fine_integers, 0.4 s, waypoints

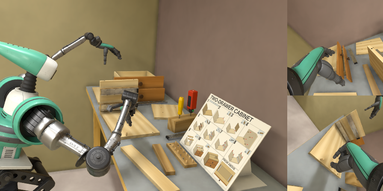R 545 -203 94, 33 1 -94, 21 97 8, 5, tips 15 32 124, 16 61 125, 6 44 74, -10 40 65, -22 39 59. L 744 314 317, 24 -18 -95, -96 7 -26, 96, tips 15 12 123, 21 -106 124, 4 -106 125, -13 -107 122, -28 -104 102. Base. Camera -184 -1273 646, 58 76 -30, 80 -59 5
54480,-20326,9371,3195,27916,691,483,1502,3243,12433,1577,6053,12500,603,4400,7392,-971,4041,6525,-2167,3946,5869,74374,31402,31736,-20490,22592,-4628,9600,1506,1200,12308,2108,-10566,12423,399,-10620,12530,-1252,-10690,12154,-2812,-10439,10220,0,0,0

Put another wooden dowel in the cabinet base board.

62044,-29192,10167,10019,26101,-621,711,1511,3096,12435,1552,6244,12515,646,4386,7468,-1047,4098,6554,-2148,3954,5857,74395,31369,31714,-20490,22593,-4619,9600,1506,1200,12308,2108,-10566,12423,399,-10619,12530,-1253,-10690,12154,-2812,-10439,10221,-1,0,0
